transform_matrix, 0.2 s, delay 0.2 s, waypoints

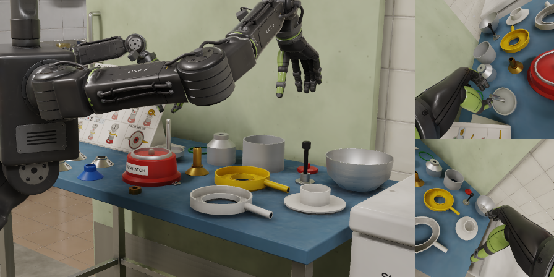R 570 -263 308, -1 -1 -100, 87 50 -1, 96, tips 15 -12 123, 21 106 124, 4 106 125, -13 107 122, -28 104 102. L 514 332 171, -1 -1 -100, -81 59 0, 25, tips 15 -27 124, 23 -66 124, 6 -67 124, -10 -40 65, -22 -39 59. Base. Camera -269 -1488 524, 44 87 -22, 89 -45 1
right matrix: -0.500 0.866 -0.009 0.570 0.866 0.500 -0.006 -0.263 -0.001 -0.011 -1.000 0.308; gripper: 0.096; thumb: 0.015 -0.012 0.123; index: 0.021 0.106 0.124; middle: 0.004 0.106 0.125; ring: -0.013 0.107 0.122; little: -0.028 0.104 0.102
left matrix: -0.585 -0.811 -0.011 0.514 -0.811 0.585 -0.011 0.332 0.015 0.002 -1.000 0.171; gripper: 0.025; thumb: 0.015 -0.027 0.124; index: 0.023 -0.066 0.124; middle: 0.006 -0.067 0.124; ring: -0.010 -0.040 0.065; little: -0.022 -0.039 0.059
base: 0.000 0.000 0.000

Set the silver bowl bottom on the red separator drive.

right matrix: -0.500 0.866 -0.008 0.569 0.866 0.500 -0.005 -0.263 -0.001 -0.010 -1.000 0.308
left matrix: -0.593 -0.805 -0.005 0.515 -0.805 0.593 -0.011 0.333 0.012 -0.003 -1.000 0.161; gripper: 0.031; thumb: 0.015 -0.024 0.124; index: 0.024 -0.070 0.126; middle: 0.006 -0.070 0.125; ring: -0.010 -0.040 0.066; little: -0.021 -0.039 0.060
